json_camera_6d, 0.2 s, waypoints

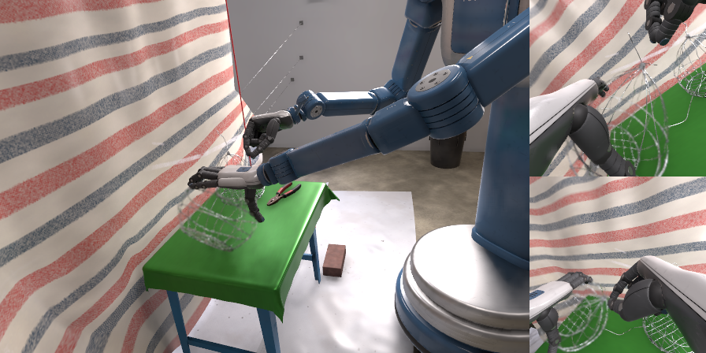R -44 -80 1301, -37 90 -21, -92 -32 25, 0, tips 28 59 175, 30 75 174, 7 57 91, -14 54 83, -31 53 77. L -121 90 1210, -34 77 54, 86 49 -15, 136, tips 21 51 150, 27 -186 147, 6 -180 153, -17 -190 140, -42 -173 124. Camera 741, -12 -90 -43
{"right": {"position": [-0.044, -0.080, 1.301], "rotation": [-0.154, -0.287, -0.946, -0.916, -0.319, 0.246], "gripper": 0.000, "thumb": [0.028, 0.059, 0.175], "index": [0.030, 0.075, 0.174], "middle": [0.007, 0.057, 0.091], "ring": [-0.014, 0.054, 0.083], "little": [-0.031, 0.053, 0.077]}, "left": {"position": [-0.121, 0.090, 1.210], "rotation": [0.384, -0.412, 0.827, 0.858, 0.490, -0.154], "gripper": 0.136, "thumb": [0.021, 0.051, 0.150], "index": [0.027, -0.186, 0.147], "middle": [0.006, -0.180, 0.153], "ring": [-0.017, -0.190, 0.140], "little": [-0.042, -0.173, 0.124]}}

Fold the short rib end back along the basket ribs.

{"right": {"position": [-0.045, -0.079, 1.301], "rotation": [-0.153, -0.287, -0.946, -0.916, -0.318, 0.245], "gripper": 0.000, "thumb": [0.029, 0.066, 0.173], "index": [0.029, 0.064, 0.169], "middle": [0.007, 0.057, 0.091], "ring": [-0.014, 0.054, 0.083], "little": [-0.031, 0.054, 0.077]}, "left": {"position": [-0.119, 0.100, 1.213], "rotation": [0.385, -0.411, 0.827, 0.861, 0.483, -0.161], "gripper": 0.136, "thumb": [0.021, 0.046, 0.154], "index": [0.029, -0.178, 0.153], "middle": [0.005, -0.180, 0.153], "ring": [-0.018, -0.185, 0.143], "little": [-0.042, -0.172, 0.125]}}
